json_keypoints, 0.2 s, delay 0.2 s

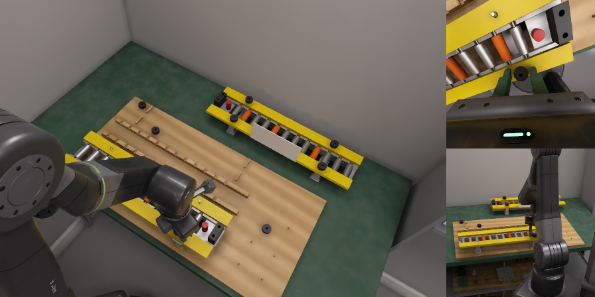R 258 -282 89, 0 1 -100, -91 -41 0, 33. Base. Camera -32 -258 905, 51 -21 -84, -28 -96 6
{"arm": {"points": [257.9, -282.5, 208.8, 282.4, -270.9, 88.9, 233.9, -292.8, 88.7]}, "base": [0.0, 0.0, 0.000]}

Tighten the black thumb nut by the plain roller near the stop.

{"arm": {"points": [257.9, -282.9, 208.5, 267.3, -278.1, 88.6, 248.9, -286.3, 88.5]}, "base": [-0.1, 0.0, 0.000]}
